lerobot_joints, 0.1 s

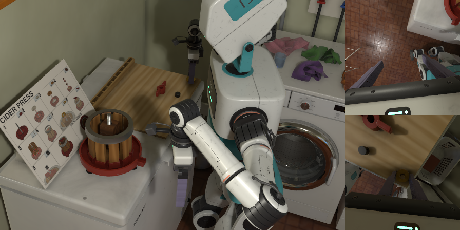R joints 97 132 -104 122 -99 85 -6, 150 -550 32, 0 0 -100, -6 -100 0, 42. L joints 153 82 -117 130 -60 111 -128, 270 340 259, 0 0 -100, 0 -100 0, 128. Torso joints 374. Base. Camera 377 1271 1243, -6 -78 -62, -100 5 5
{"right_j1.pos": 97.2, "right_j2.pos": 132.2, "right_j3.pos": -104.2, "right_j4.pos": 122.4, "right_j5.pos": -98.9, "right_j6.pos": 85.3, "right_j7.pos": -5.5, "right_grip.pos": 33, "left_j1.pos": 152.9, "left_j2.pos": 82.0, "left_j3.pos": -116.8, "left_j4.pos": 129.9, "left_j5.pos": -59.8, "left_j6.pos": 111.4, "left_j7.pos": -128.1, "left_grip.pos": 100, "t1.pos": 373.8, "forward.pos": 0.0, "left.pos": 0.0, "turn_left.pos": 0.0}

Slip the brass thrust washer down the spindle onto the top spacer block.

{"right_j1.pos": 97.3, "right_j2.pos": 132.3, "right_j3.pos": -103.4, "right_j4.pos": 122.5, "right_j5.pos": -98.6, "right_j6.pos": 86.1, "right_j7.pos": -5.6, "right_grip.pos": 25, "left_j1.pos": 153.0, "left_j2.pos": 81.9, "left_j3.pos": -116.7, "left_j4.pos": 129.8, "left_j5.pos": -59.7, "left_j6.pos": 111.5, "left_j7.pos": -128.1, "left_grip.pos": 100, "t1.pos": 372.9, "forward.pos": 0.0, "left.pos": 0.0, "turn_left.pos": 0.0}
